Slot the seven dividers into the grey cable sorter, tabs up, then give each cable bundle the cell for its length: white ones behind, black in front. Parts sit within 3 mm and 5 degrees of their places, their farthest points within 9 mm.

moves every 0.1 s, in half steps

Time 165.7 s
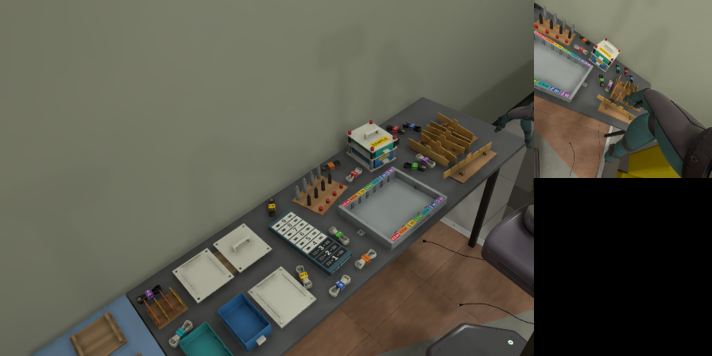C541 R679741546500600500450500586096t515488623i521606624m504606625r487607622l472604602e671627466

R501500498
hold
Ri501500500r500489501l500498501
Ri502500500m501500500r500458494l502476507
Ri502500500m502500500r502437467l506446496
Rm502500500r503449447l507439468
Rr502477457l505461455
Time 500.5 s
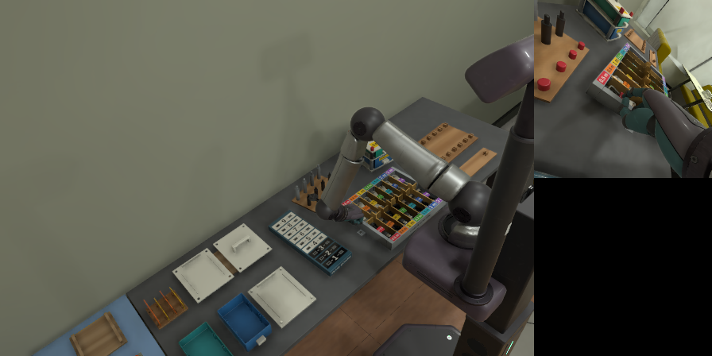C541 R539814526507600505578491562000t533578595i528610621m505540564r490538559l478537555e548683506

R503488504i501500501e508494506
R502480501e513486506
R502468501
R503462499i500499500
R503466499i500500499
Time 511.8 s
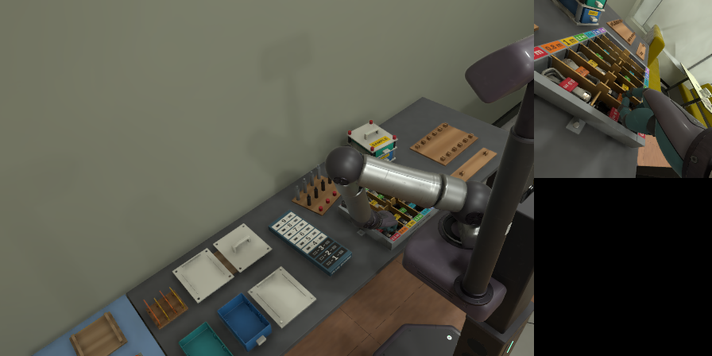C541 R566812513507600505578491562000t533578595i530610621m505540564r490538559l478537555e525682461

R499514497e491520487
Re493516488
R501504498
R499502497i500498501e495508487
R497502496e496506485
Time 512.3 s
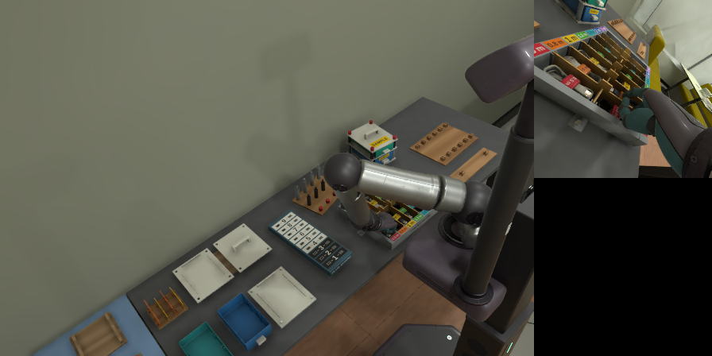C541 R565814512507600505578491562000t533578595i529611621m505540564r490538559l478537555e524685459

R498502495e496506485
R498502495e497506488
R499500497e498504490
R499498497e498500490
R501488498i499496501
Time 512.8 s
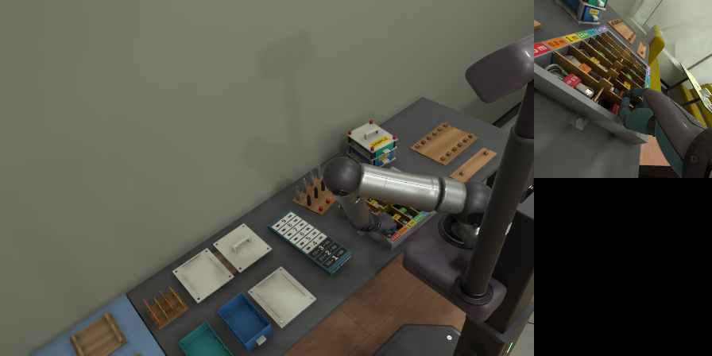C541 R565814512508600505578491562000t533578595i529613621m505540564r490538559l478537555e523686456

R501478498
R503468499i499495501
R503460499i500499500
R503466499i500501500
hold
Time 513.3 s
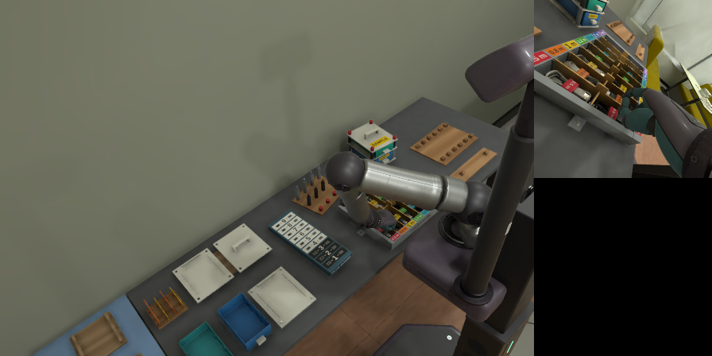C541 R564808512507600505578491562000t533578595i528608621m505540564r490538559l478537555e525680455

hold
hold
hold
R514498509
R524500519
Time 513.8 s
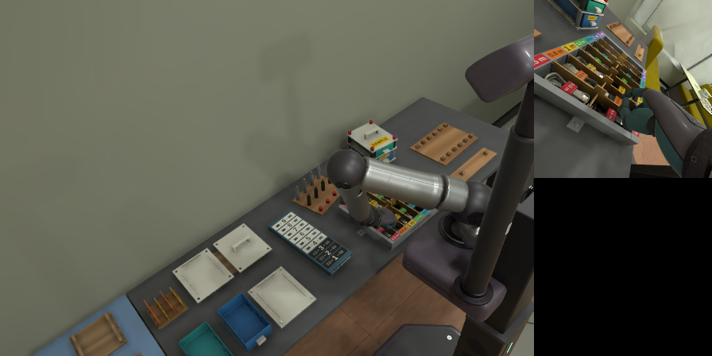C541 R565807512507600505578491562000t533578595i529609621m505540564r490538559l478537555e525679455

R545502535
R559508544
R552518539
R536530526
R518530513
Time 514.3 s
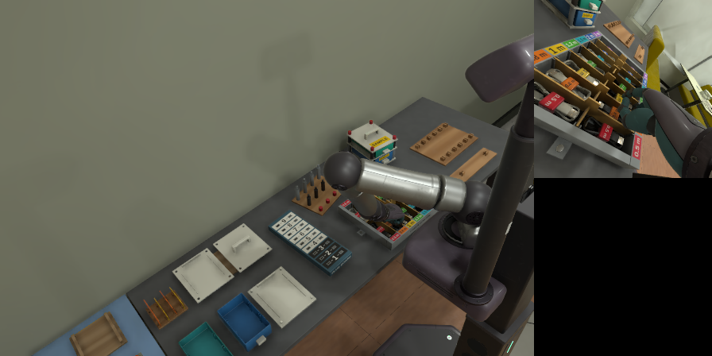C541 R573810519507600505578492563000t533578595i529609621m505540564r490538559l478537555e524685460

R509526504
R506518501
R503514499
hold
R501504498
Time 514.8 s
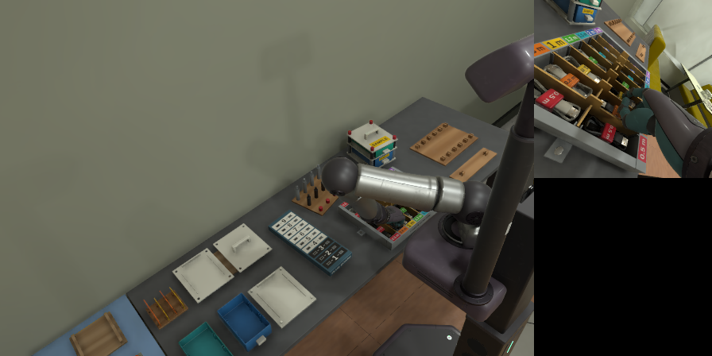C541 R574814519507600505578491562000t533578595i529610621m505540564r490538559l478537555e522690460

R499502497
hold
R499502497
R499500497
hold
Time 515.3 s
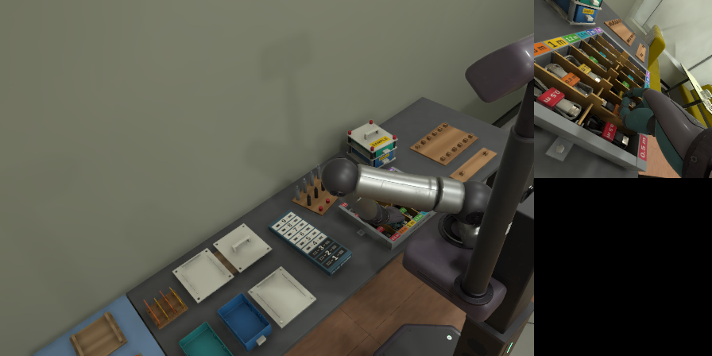C541 R573814519507600505578491562000t533578595i529611621m505540564r490538559l478537555e522690460

R501496498i500498501
R503488499
R503478499i500497501
R503466499
R503460499i501500500
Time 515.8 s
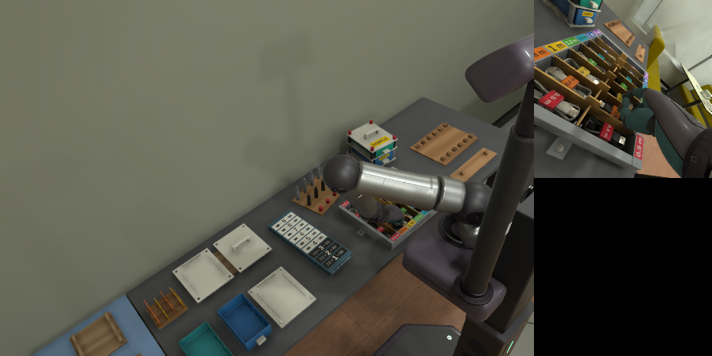C541 R573810519507600505578491562000t533578595i529608622m505540564r490538559l478537555e523687460

R502468501i500501500
hold
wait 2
R503498499
hold
R504498500
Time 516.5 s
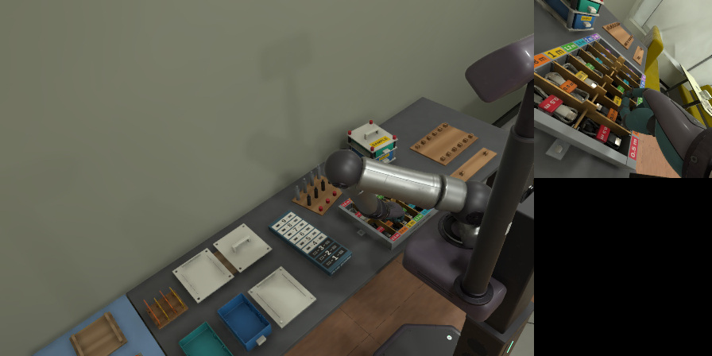C541 R573807519507600505578491562000t533578595i529610622m505540564r490538559l478537555e524683459

R512500508
R522500519
R540504537
R552508550
R546520542
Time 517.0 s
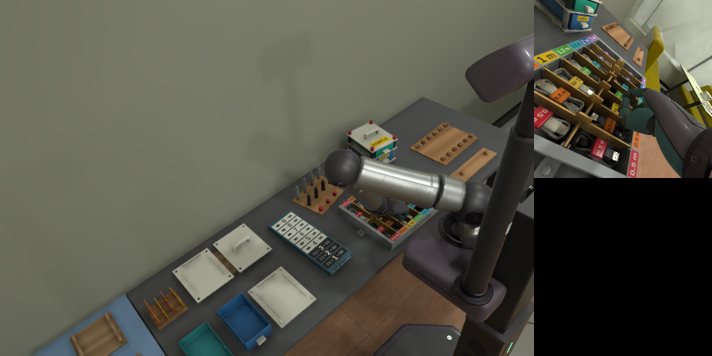C541 R579808524507600505578491562000t533578595i529610622m505540564r490538559l478537555e524685463

R531528528
R516530512
R509526504
R504520500
R503516499
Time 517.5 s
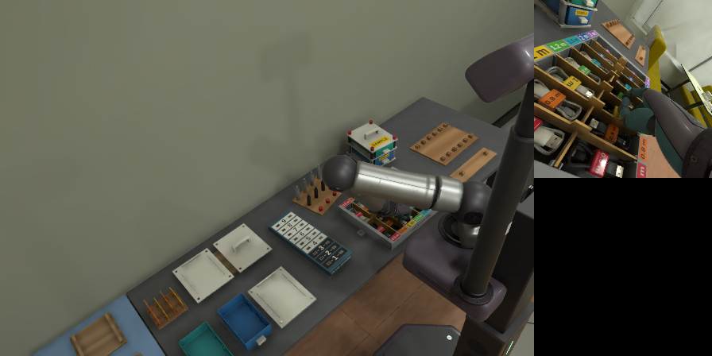C541 R581813527507600505578491562000t533578595i529610622m505540564r490538559l478537555e523693467

R504510500
R507506499
R511504501
R513502500
R513502500
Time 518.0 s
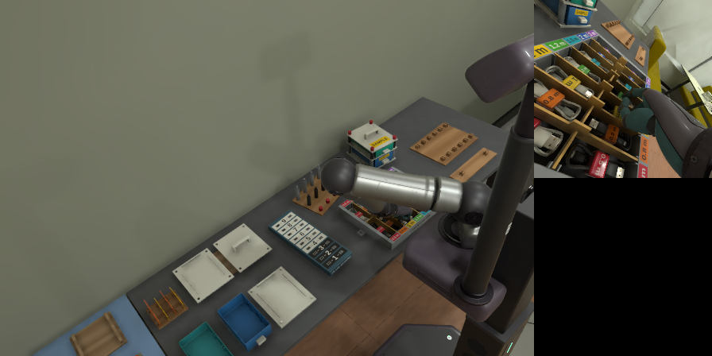C541 R582814527507600506577491563000t533578595i529609622m505540564r490538559l478537555e522695466

R513502500i500500499
Ri499501499
R509498500
R507488499i498501500
R505480498
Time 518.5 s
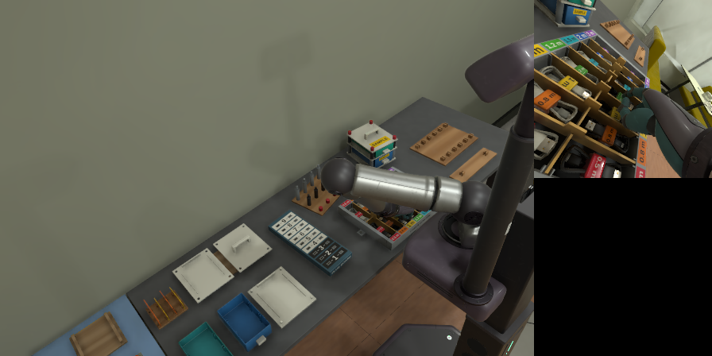C541 R583813527507600505577491563000t533578595i528610621m505540564r490538559l478537555e522695466

R502490496i499501500
R500504496i501500500
R497514496i501500500
R499514497
R499510497
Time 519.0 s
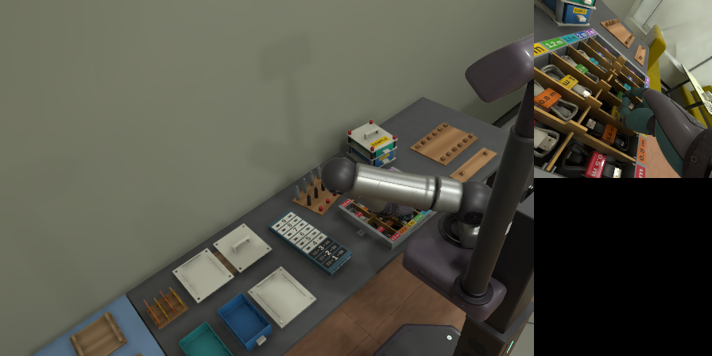C541 R583814526507600505578491562000t533578595i529610621m505540564r490538559l478537555e522695466

R499504497
R497502496
R497502496
R497502496i500498501
hold
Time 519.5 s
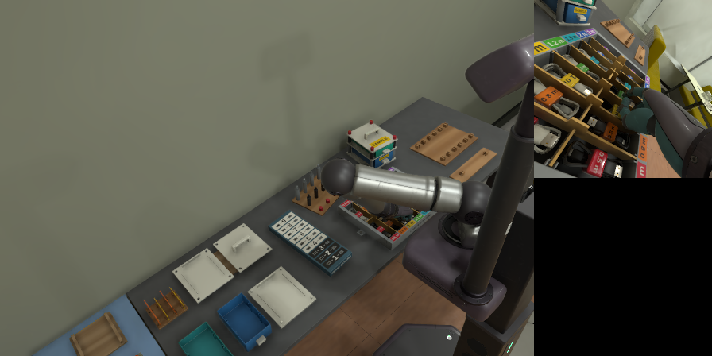C541 R582814526507600505578491562000t533578595i529613620m505540564r490538559l478537555e522695465

R499498497i499496502
R501496498i499495502
R501486498i499494502e506480505
R503476499e510472507
R503466499i500496502e513458506
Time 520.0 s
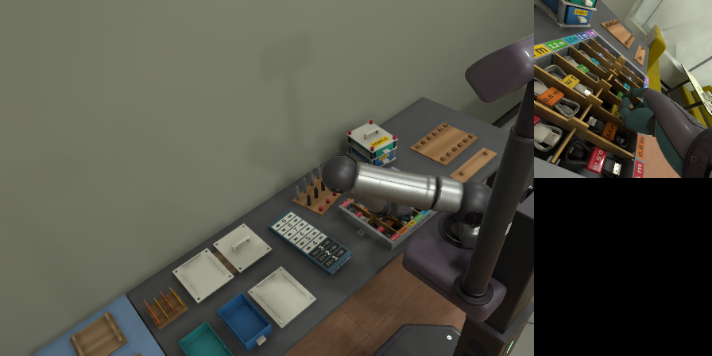C541 R582812525507600505578491562000t533578595i528607622m505540564r490538559l478537555e523693465

R504460500i501501500
R504468500i501502499
hold
Ri500502499
hold
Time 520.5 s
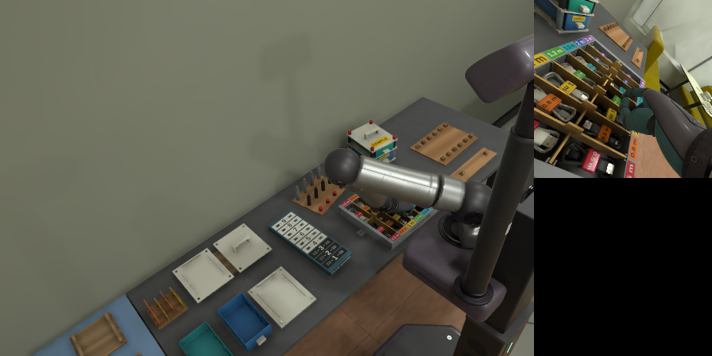C541 R582807526507600505578491562000t533578595i529610621m505540564r490538559l478537555e524687466

hold
R493500492
R481500484
R459504469
R449508459
R453520464
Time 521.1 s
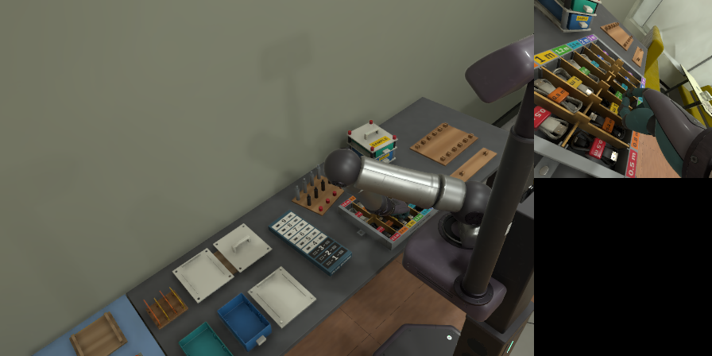C541 R577808522507600505578491562000t533578595i529610621m505540564r490538559l478537555e524685462

R470528474
R487532489
R497528496
R503520499
R503514499
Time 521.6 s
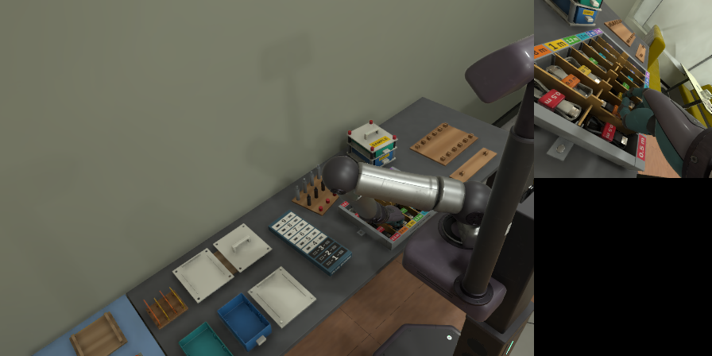C541 R573813519507600505578491562000t533578595i529610621m505540564r490538559l478537555e523689460

R504508500
R505504503
R507502504
R509502504i500499501
R511502505
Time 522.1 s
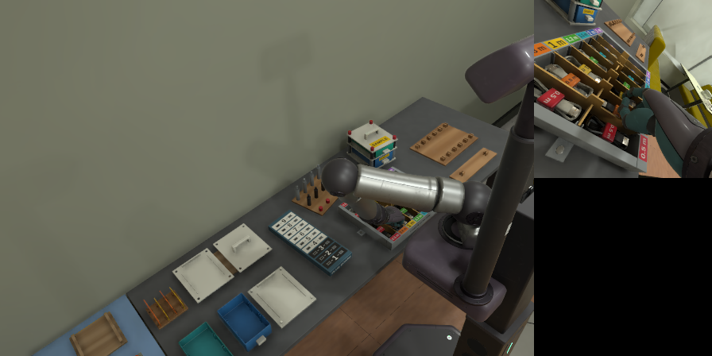C541 R574814519507600505578491562000t533578595i529610621m505540564r490538559l478537555e522690460

R511502505
R509500504
R508498502i499500500
R506488501
R504482500i499501499
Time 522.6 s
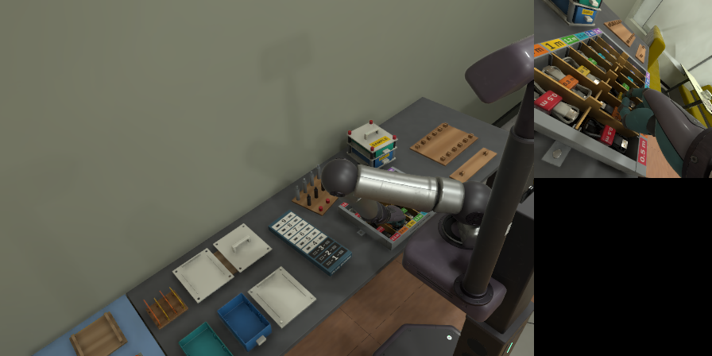C541 R575813520507600506577491563000t533578595i529609622m505540564r490538559l478537555e522690460

R501490498
R499504497
R500514496i501500500
R499514497
hold
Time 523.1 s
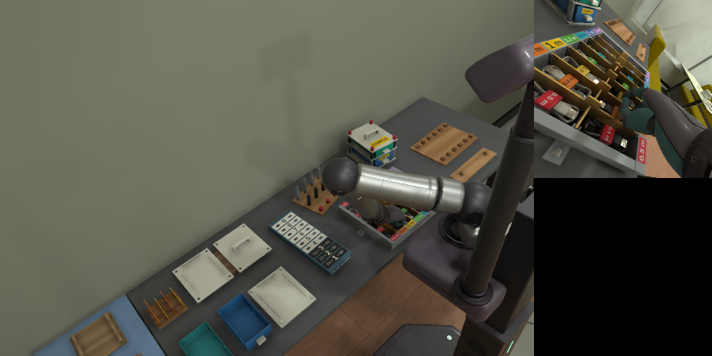C541 R574814519507600505578491562000t533578595i529610621m505540564r490538559l478537555e522690460

R499504497
R499502497
R497502496
R497502496i500498501
R497500496i500497501
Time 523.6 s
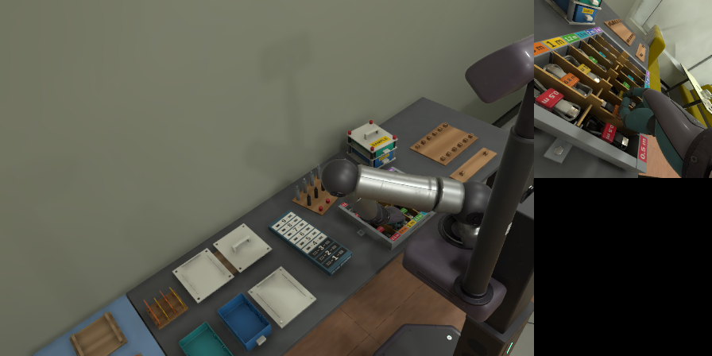C541 R574814519508600505578491562000t533578595i529612620m505540564r490538559l478537555e522691460

hold
R499496497i499495502
R501486498
R501476498
R503466499i500497501e512458503
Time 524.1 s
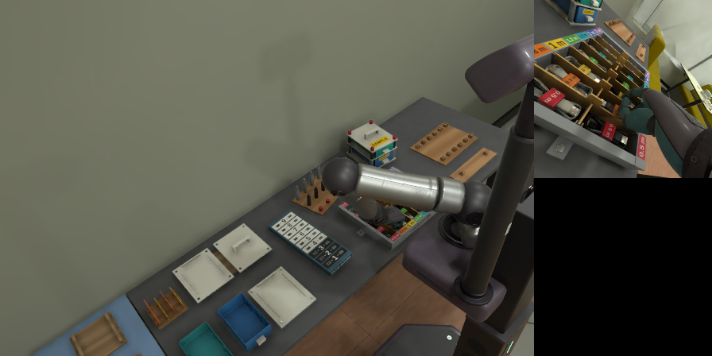C541 R573812519507600505578491562000t533578595i528608622m505540564r490538559l478537555e523688459

R504460500i500501500e515454505
R504468502
Ri500502499
hold
hold
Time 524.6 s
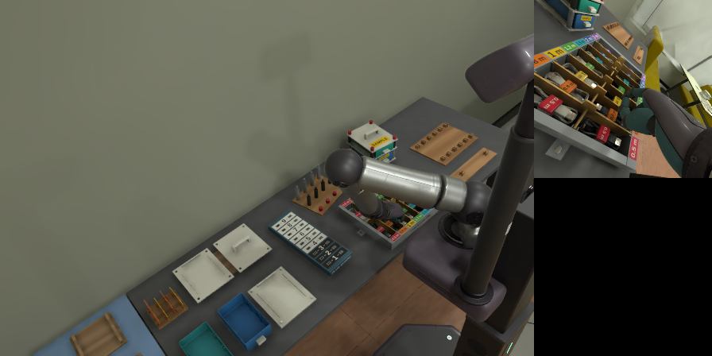C541 R573807519507600505578491562000t533578595i528609621m505540564r490538559l478537555e525682460

R503498499
hold
R503496499
R502486501
R499472506
R495460524
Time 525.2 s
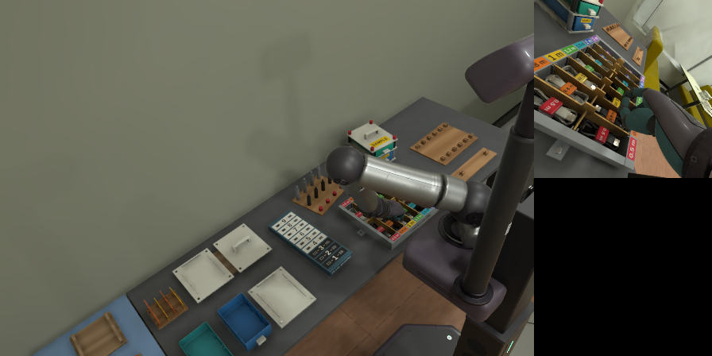C541 R573805519507600505578491563000t533578595i528610621m505540564r490538559l478537555e525680460

R493456541
R492464547
R492476543
R495488529
hold
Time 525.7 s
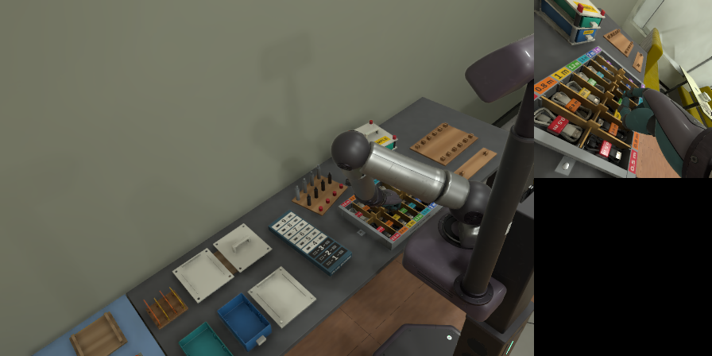C541 R571799527507600505578492562000t533578595i528610621m505540564r490538559l478537555e530673466

hold
hold
hold
B499501500
B496508500
B489521500
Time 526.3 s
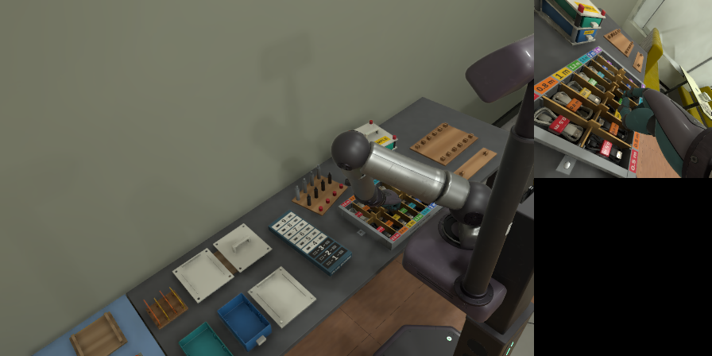C541 R571800526507600505578492562000t533578595i528610621m505540564r490538559l478537555e529673465

B482535500
B477544499
B475548499
B477545500
B481537500
